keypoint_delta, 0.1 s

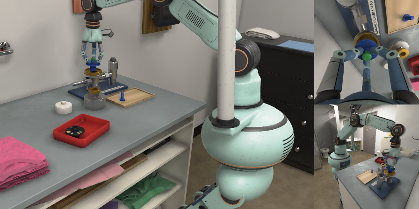R -261 452 1524, 0 100 -1, 3 -1 -100, 18, tips 0 -17 146, 15 8 146, -14 8 145. Base. Camera 607, 3 39 92, 100 -7 0

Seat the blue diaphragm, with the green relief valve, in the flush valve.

R501502500500500485499500514t500510495i486493492m514493493 B500500500
